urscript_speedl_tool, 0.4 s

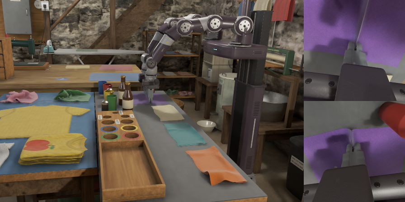R -25 469 1811, 0 100 0, 98 0 21, 2. L 5 468 1633, 0 100 0, 98 0 20, 2. Base. Camera 486, 1 28 96, 100 -3 0

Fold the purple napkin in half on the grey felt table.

speedl(in_tool([0.000, -0.009, -0.080, 0.00, 0.00, 0.00]), a=5) # right
rq_move(255) # right
speedl(in_tool([0.001, -0.006, -0.081, 0.00, 0.00, 0.00]), a=5) # left
rq_move(255) # left
set_base([0.000, 0.000, 0.000])
